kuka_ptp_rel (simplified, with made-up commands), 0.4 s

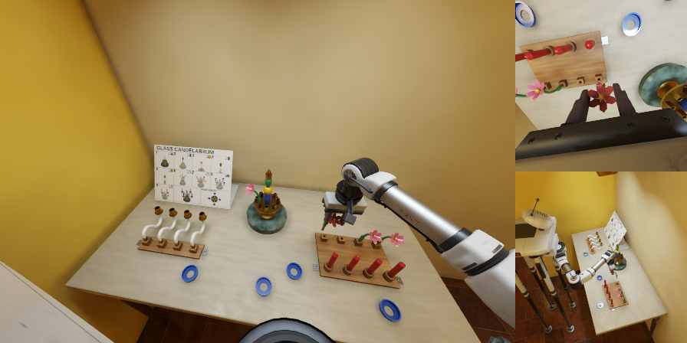R joints 69 94 -85 116 -86 90 30, 683 -79 985, 5 2 -100, -29 96 0, 42. Torso joints 678. Base. Camera 250 32 1483, 73 29 -62, 37 -93 0

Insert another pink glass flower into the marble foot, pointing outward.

PTP_REL {A1 -12.33, A2 3.95, A3 4.41, A4 -4.18, A5 5.99, A6 4.02, A7 -9.61}
GRIP(36.9)
